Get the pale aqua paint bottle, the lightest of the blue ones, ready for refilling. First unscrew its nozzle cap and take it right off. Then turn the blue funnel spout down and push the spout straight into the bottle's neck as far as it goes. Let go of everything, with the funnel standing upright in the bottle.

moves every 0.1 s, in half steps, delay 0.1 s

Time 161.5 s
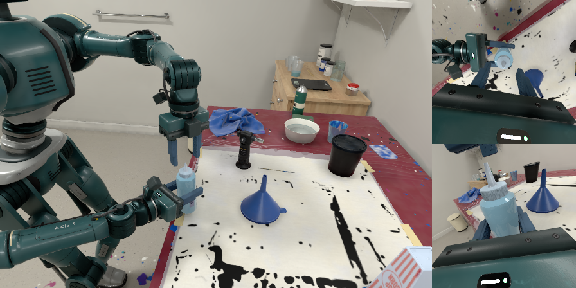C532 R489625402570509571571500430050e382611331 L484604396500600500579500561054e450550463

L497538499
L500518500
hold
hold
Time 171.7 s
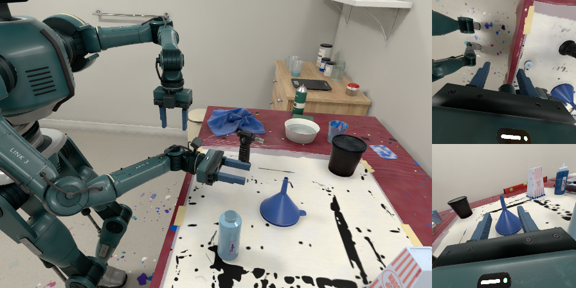C532 R525617405596500471471501404056e418612369 L469608451500600500598500483058e450546524

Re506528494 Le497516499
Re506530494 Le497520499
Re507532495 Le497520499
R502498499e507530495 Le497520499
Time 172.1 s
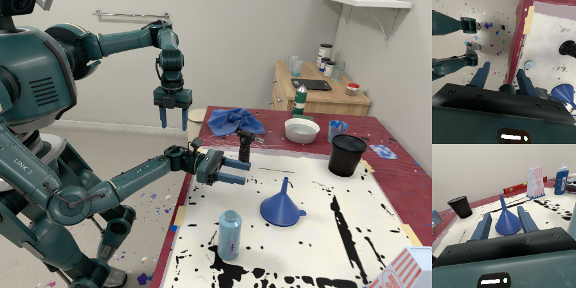C532 R525617405596500471471500404056e419618368 L469608451500600500598500483058e449550524

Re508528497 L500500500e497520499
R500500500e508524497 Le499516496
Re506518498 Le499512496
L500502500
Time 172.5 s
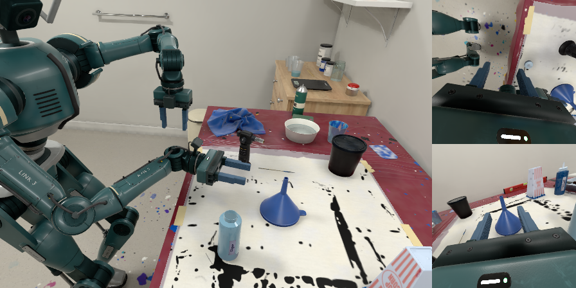C532 R525617405596500471471500404056e420624367 L469608451500600500598500483058e449554524

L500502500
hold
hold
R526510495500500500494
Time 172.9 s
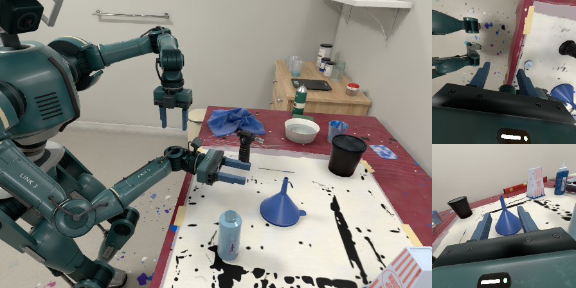C532 R525617404596500471471500404056e421625366 L469608451500600500598500483058e448555524

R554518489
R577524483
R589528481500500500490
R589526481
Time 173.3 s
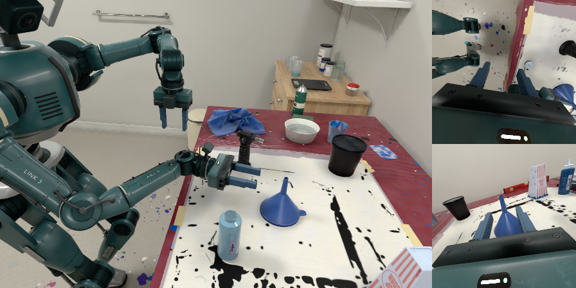C532 R536620402596500470470500404050e425621370 L469609451500600500598500483058e448555524

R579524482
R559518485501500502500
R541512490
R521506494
